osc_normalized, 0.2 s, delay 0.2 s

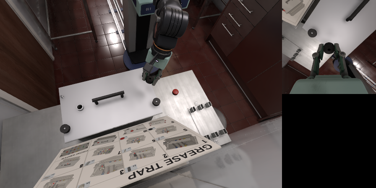R 672 -260 271, 17 -23 -96, -73 -68 3, 32. Camera 931 -418 767, -38 19 -91, 32 95 6

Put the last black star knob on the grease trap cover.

[-0.051, -0.281, -0.029, 0.034, 0.041, 0.229, 0.99]
